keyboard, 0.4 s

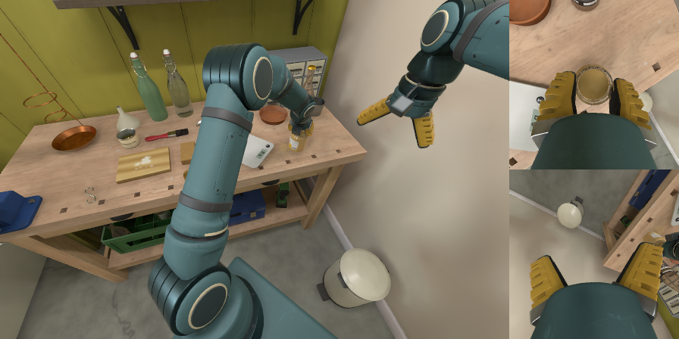R 303 284 348, 0 100 0, -80 0 60, 87. L 187 506 643, 21 87 45, 90 0 -43, 48. Camera 616, 0 76 65, 100 0 0

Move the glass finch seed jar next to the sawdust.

L> d1 f8 x10
